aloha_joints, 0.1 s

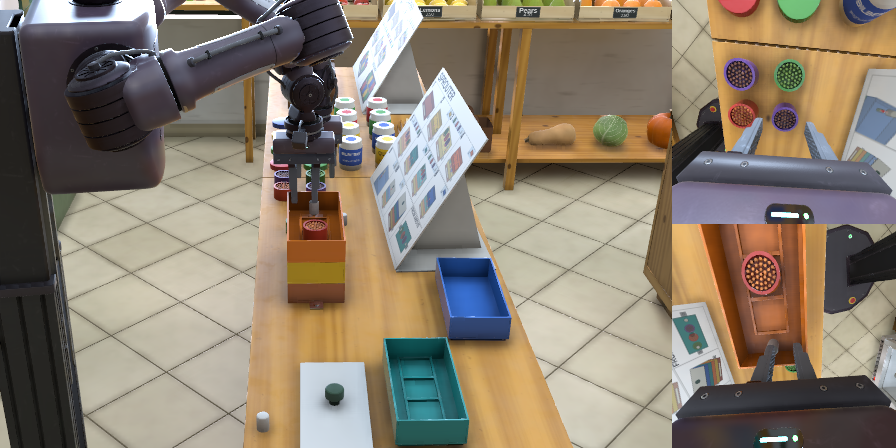R joints 108 -7 -111 92 -66 16 -72, 388 101 125, 1 -1 -100, -99 15 -1, 27. L joints 107 61 -128 100 -65 4 -152, 454 350 61, 0 0 -100, 99 -15 0, 60. Torso joints 770. Base. Camera 137 -1403 840, 18 87 -45, 98 -20 2
[1.861, 1.067, -2.239, 1.753, -1.139, 0.062, -2.644, 0.55, 1.877, -0.128, -1.943, 1.606, -1.156, 0.275, -1.250, 0.24, 0.770, 0.000, 0.000, 0.000]

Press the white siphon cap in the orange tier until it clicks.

[1.865, 1.070, -2.238, 1.759, -1.143, 0.060, -2.641, 0.55, 1.916, -0.103, -1.908, 1.631, -1.184, 0.313, -1.251, 0.24, 0.769, 0.000, 0.000, 0.000]
